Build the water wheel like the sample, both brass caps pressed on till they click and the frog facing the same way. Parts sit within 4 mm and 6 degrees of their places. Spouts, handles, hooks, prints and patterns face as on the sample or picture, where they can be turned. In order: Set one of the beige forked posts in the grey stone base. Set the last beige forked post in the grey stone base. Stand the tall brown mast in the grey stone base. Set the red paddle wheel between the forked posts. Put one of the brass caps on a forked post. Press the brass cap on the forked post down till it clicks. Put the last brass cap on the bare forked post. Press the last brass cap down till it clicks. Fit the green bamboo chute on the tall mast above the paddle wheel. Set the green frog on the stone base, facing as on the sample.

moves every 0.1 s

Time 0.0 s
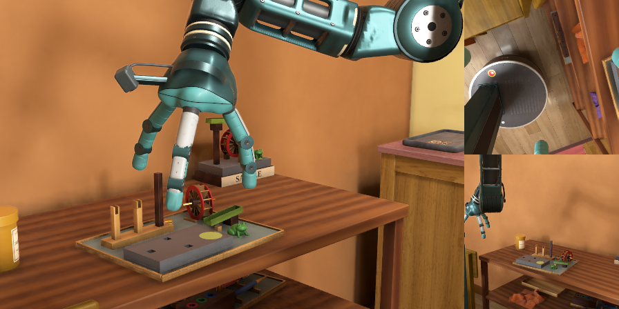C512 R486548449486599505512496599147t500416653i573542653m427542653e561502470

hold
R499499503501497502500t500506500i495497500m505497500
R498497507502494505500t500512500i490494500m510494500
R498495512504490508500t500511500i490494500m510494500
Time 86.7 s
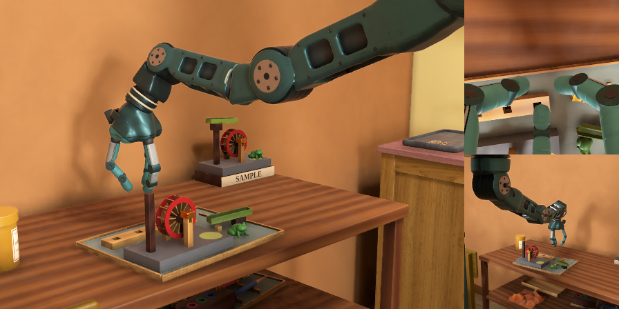C512 R453578565503599510598495520029t500477652i520512653m480511653e520521521

hold
hold
hold
hold
R501505500e500505500
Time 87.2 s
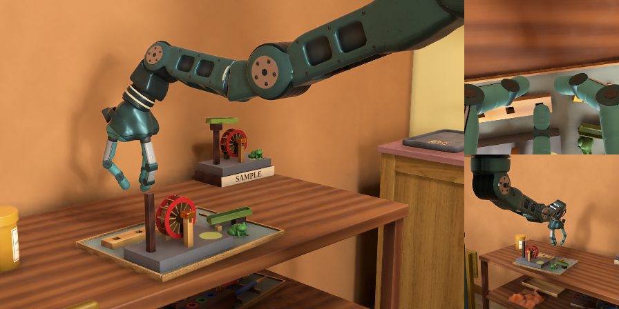C512 R453578565503599510598495520029t500477652i520512653m480511653e519520521

R501513500e500513500
R500521500e500519500
R500524500e499521500
R499521500e499519500
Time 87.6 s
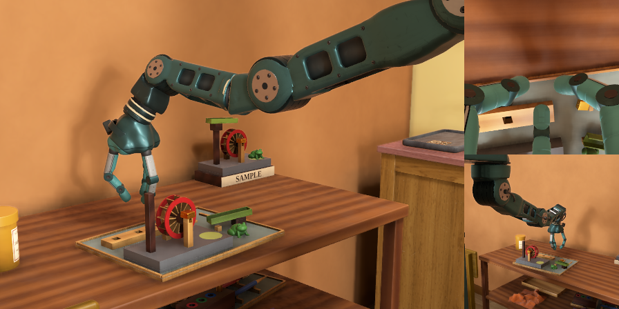C512 R453585565503599510598495520029t500477652i520512653m480511653e520527521

R500515500e499519500
Re499512500
hold
hold
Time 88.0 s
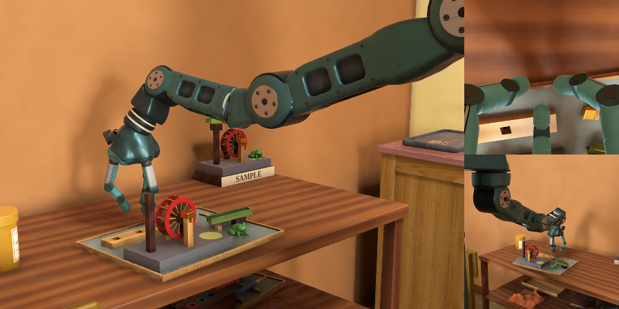C512 R453589565503599510598495520029t500477652i520512653m480511653e519532521

hold
hold
R501505500
R501510500
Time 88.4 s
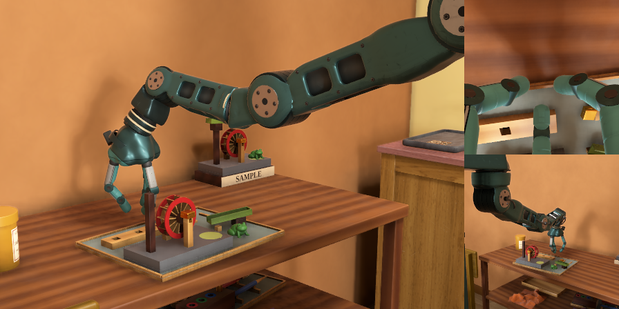C512 R453590565503599510598495520029t500477652i520512653m480511653e520532521

R501513500500499499500
R500513500
R500511500
R500510500
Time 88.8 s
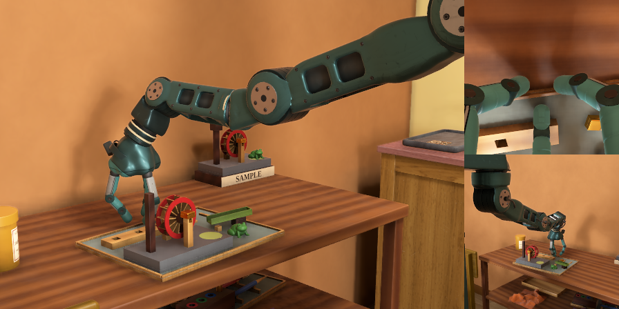C512 R453595565504599510598494521029t500477652i520512653m480511653e519531521

hold
R500502500
hold
Rt500505500i495497500m504498500
hold
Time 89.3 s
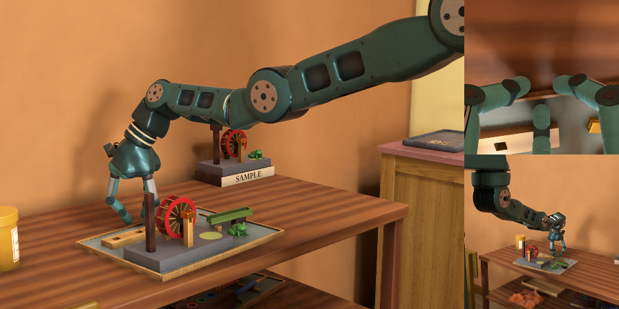C512 R453596565504599510598494520025t500479652i518511653m482511652e519530521

Rt500505500
Rt500501500i498499499m501499500
Rt500504498i494497497m505497498
R500501501t500507497i490494495m509495496
Rt500509496i489494494m511494494
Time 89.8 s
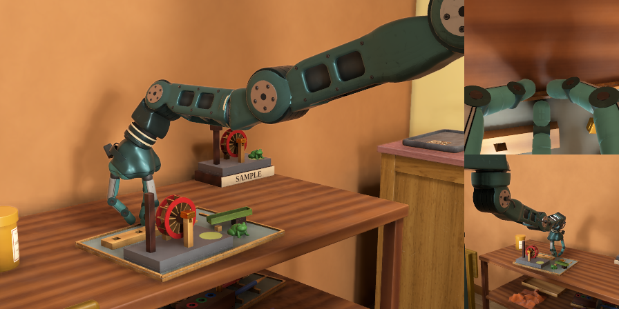C512 R453596565504599510598494521012t500485651i511507650m487507651e519530521

Rt500506497i493496496m508496496
Rt500501500i500500501m503499499
Ri501500501m503498499
Rt500500501i499500500m504498498
Rt500495503i507504504m496502503
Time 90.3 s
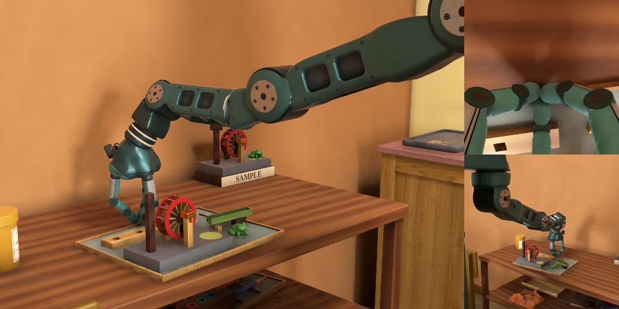C512 R453596565504599510598494521003t500489650i507504648m490506650e519530521

Rm495503503
Rm495503504
Rm495503503
Rt500502499i498499499m501499499
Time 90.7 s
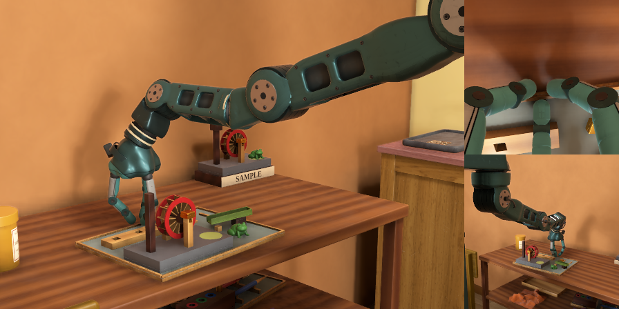C512 R453596565504599510598494520014t500484652i513508652m486508652e519530521

Rt500505498i493496497m506496497
Rt500505498
hold
Rt500497502i504502503m499501502
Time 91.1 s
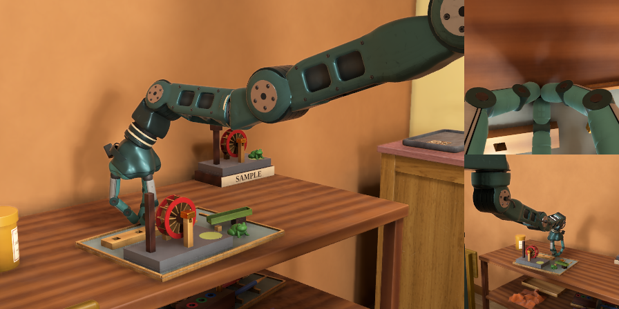C512 R453596565504599510598494520004t500489650i507504650m489506651e519530521

Ri506503503m498501502
Rm497502502
R500498500
R500491500
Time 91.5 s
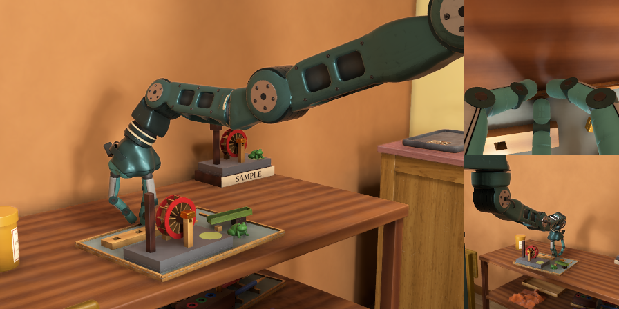C512 R453595565504599510598494520012t500486653i513507653m487507653e519530521

R502484500500499500500t500495500i505503500m494503501
R505480500499498500500t500491500i508504500m492504500
R514482501497495500500
R525487502496491501500
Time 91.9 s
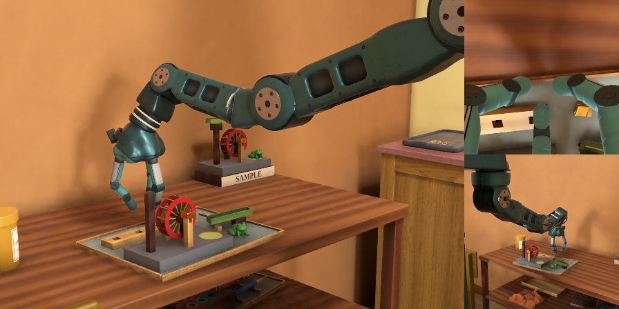C512 R457588565503600508597495526028t500477653i519511653m480511653e521533522

R534496502495488501500
R538503502494488501500
R533507502495489500500
R523509502496492500500
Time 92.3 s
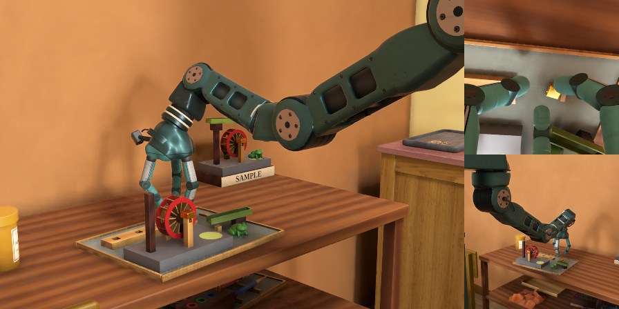C512 R470589566501600502591499541030t500477653i520512653m479512653e530542524

R512508501498495500500
R505505500499498500500
hold
hold
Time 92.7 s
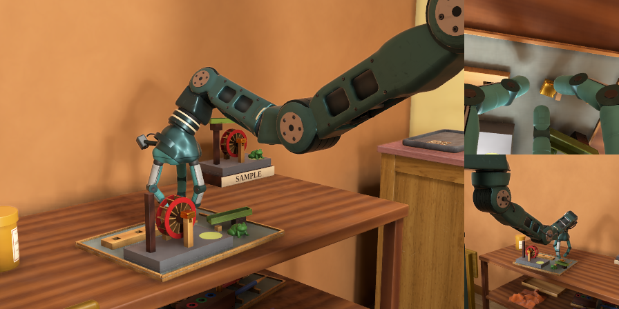C512 R472591566500600501590500544030t500477653i520512653m479512653e532544525

R500502500500503500500
R500505501499505500500
R500509501499505500500
R500511501500503500500
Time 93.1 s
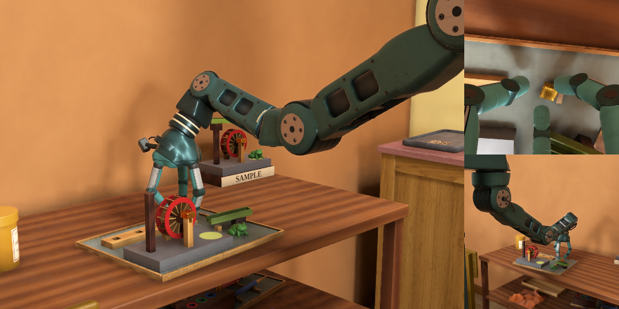C512 R472593566500600499592500539030t500477653i520512653m479512653e532544525

R500511500
R500509500
R500505500
hold
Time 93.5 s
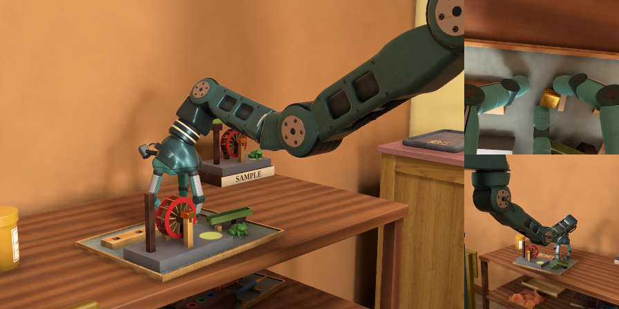C512 R472596566500600500592500538030t500477653i520511652m479512653e533545524

hold
Rt500505500i496498500m505497500
hold
Rt500505500m505497500
Rt500502500m502499499
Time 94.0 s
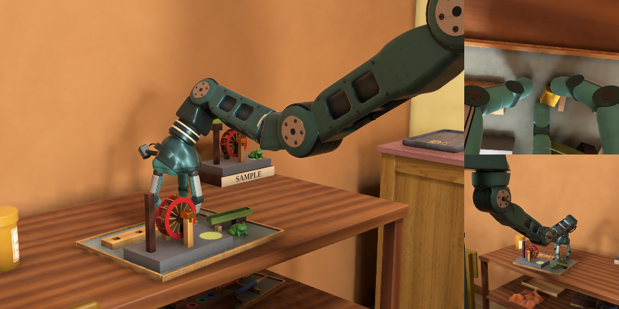C512 R472596566500600500592500538022t500481653i517510652m483510653e533545524

Rt500503498i496498498m505497497
Rt500506497i492495496m509495495
Rt500508496i489493494m512493494
hold
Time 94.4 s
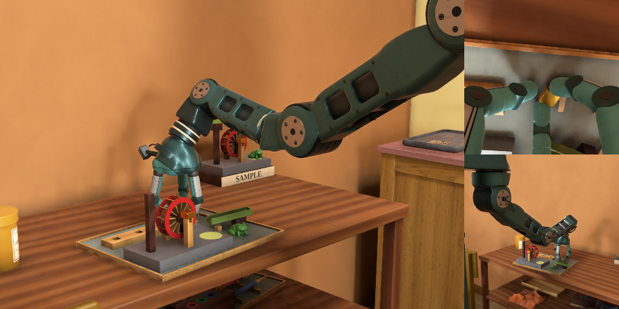C512 R472596566500600500592500538015t500487650i516509652m486508651e533545524

hold
hold
hold
hold
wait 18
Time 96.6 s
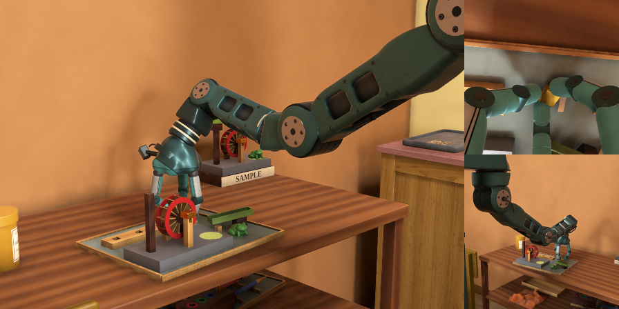C512 R472596566500600500592500538012t500490648i516509652m486508651e533545524

hold
hold
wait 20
R501494499
R501489499501498501500
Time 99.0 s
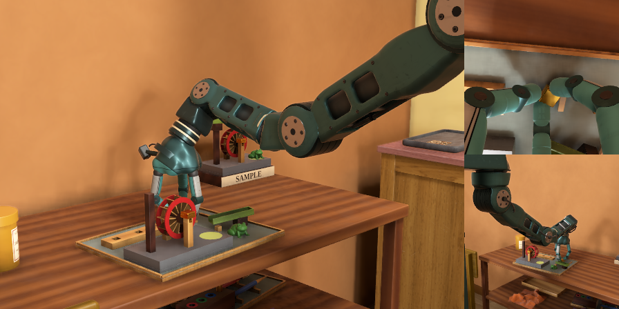C512 R472596566500600500592500538012t500490648i516509652m486508651e533545524

R500488500503494504500
R500491500505489506500
R501493499507486507500
R501494499509485508500
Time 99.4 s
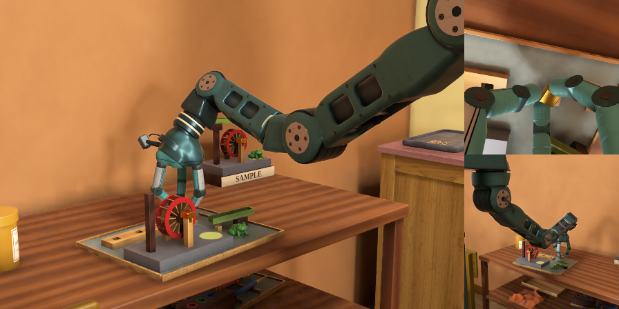C512 R472592566493600506586503550012t500490648i516509652m486508651e535548523

R501494498509484508500
R501493498510484507500
R501493499510484506500
R501494499510484506500
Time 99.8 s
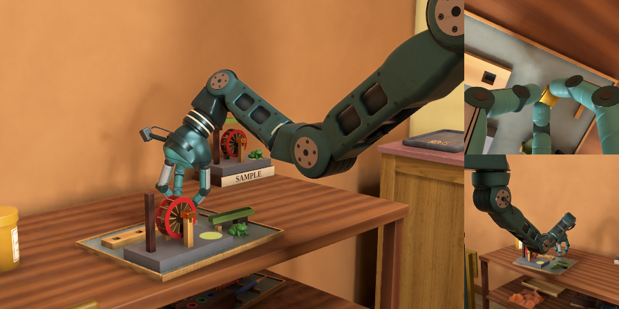C512 R472589566480596517572503569012t500490648i516509652m486508651e538554520

R501494499511484506500
R501493499512485506500
R501493499512485505500
R501493498512485504500
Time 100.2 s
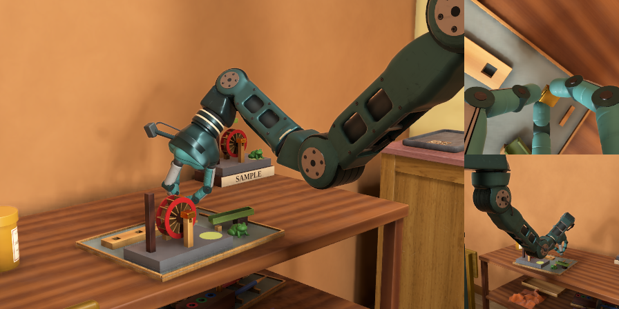C512 R472586565467590527555496583012t500490648i516509652m486508651e541557518

R500494498513485503500
R500494498514486503500
R500493498514486503500
R501493498514486503500
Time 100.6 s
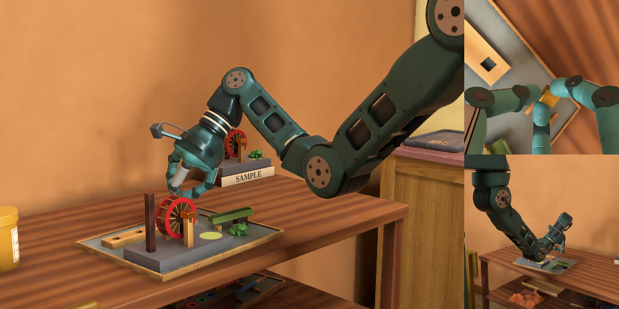C512 R472583565456582536537481591012t500490648i516509652m486508651e543561515

R501493498514486502500
R500494497515487501500
R500493497515488500500
R500493497516488500500
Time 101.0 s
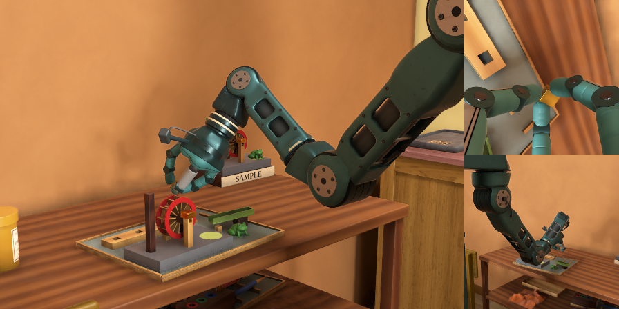C512 R472580564447573543520462590012t500490648i516509652m486508651e544563512

R500494497516488499500
R500494497516488499500
R500494497516488498500
R500493496516489498500
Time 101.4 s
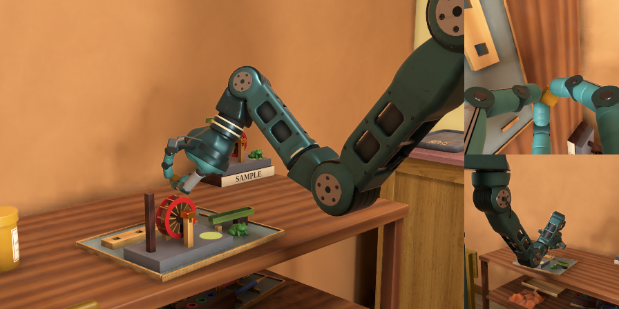C512 R472577563440563549505442581012t500490648i516509652m486508651e545566509

R500493496517489497500
R500494496517490496500
R499493496517490495500
R499493495517491495500
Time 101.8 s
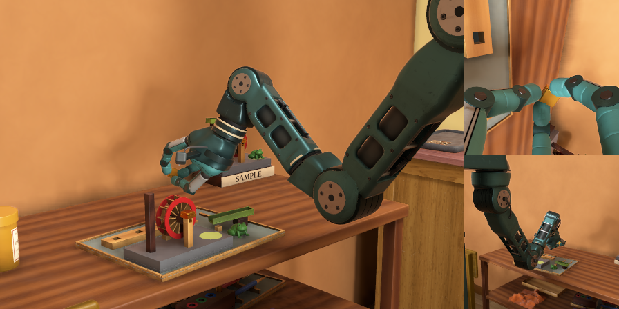C512 R472574562435554554490424564012t500490648i516509652m486508651e546568505

R499493495517491495500
R499494495516491494500
R500494495516491493500
R499494494516492492500
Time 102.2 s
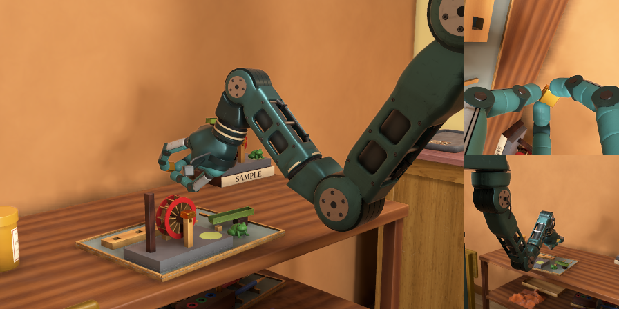C512 R471571560432547557476413543012t500490648i516509652m486508651e546570501

R499494494517492491500
R499494494516492491500
R499495494515492490500
R499495494515492489500
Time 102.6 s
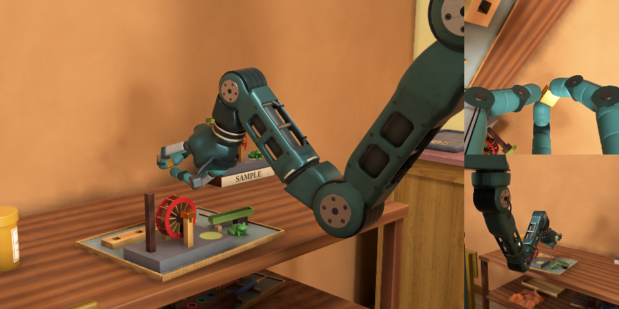C512 R471569557431543559460410518012t500490648i516509652m486508651e545571497

R499495493515492489500
R499495493515493488500
R499495492514493488500
R498495492513493487500
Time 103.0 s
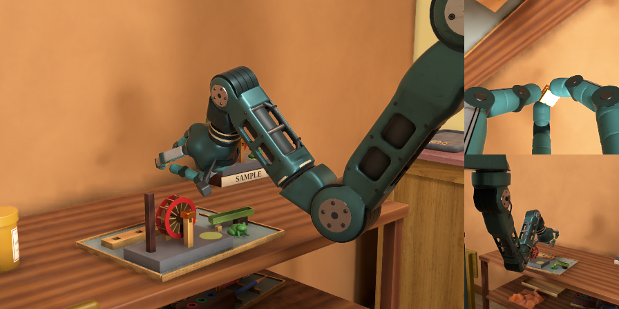C512 R470567554432542560445417495012t500490648i516509652m486508651e543571494

R498496493512492486500
R498496493512492486500
R499497493512492486500
R499497492511492486500
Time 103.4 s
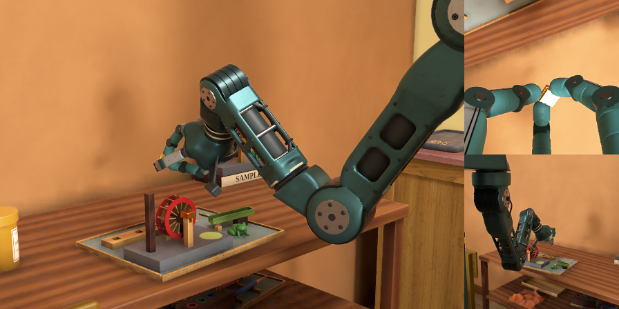C512 R470565551433545560431432474012t500490648i516509652m486508651e541571491

R499497492510492485500
R498497492510492485500
R498498493510492484500
R498499493509491484500
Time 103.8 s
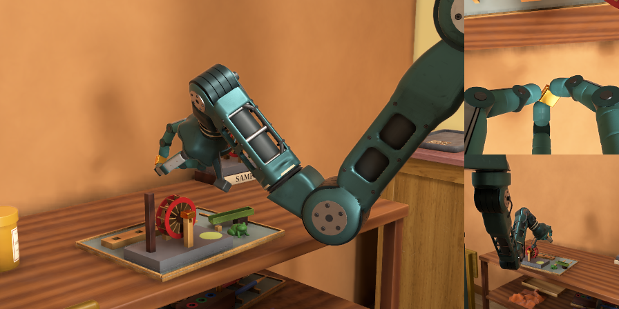C512 R469564548437551559423453457012t500490648i516509652m486508651e538570488

R498498493508491484500
R498498493507491484500
R498499492506491484500
R499500493506490484500
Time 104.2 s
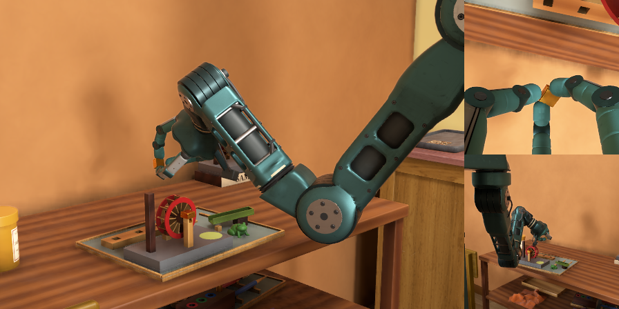C512 R469564545442559556421477443012t500490648i516509652m486508651e536569486

R499500493506490484500
R498499493505490484500
R498499493504489483500
R498500494503489483500
